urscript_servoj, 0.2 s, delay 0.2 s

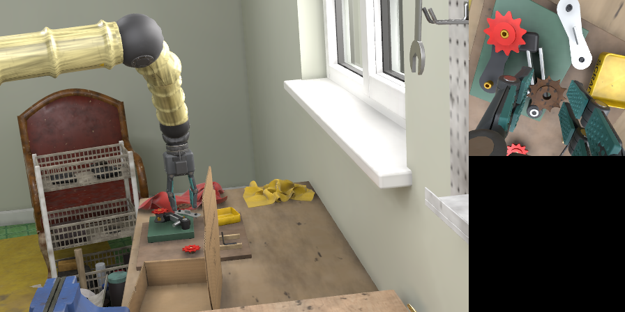R joints 95 19 52 83 -79 -56 -11, 807 -40 99, -1 -1 -100, 94 -35 0, 44. Torso joints 809. Base. Camera -85 -1774 720, 51 82 -25, 83 -54 -9
servoj([1.6593, 0.3250, 0.9144, 1.4433, -1.3774, -0.9769, -0.1857])
rq_move(154)
set_torso([0.809])
set_base([0.000, 0.000, 0.0000])

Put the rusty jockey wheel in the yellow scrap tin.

servoj([1.5650, 0.2544, 0.9759, 1.1231, -1.2997, -1.0428, -0.5056])
rq_move(176)
set_base([0.000, 0.000, -0.0003])
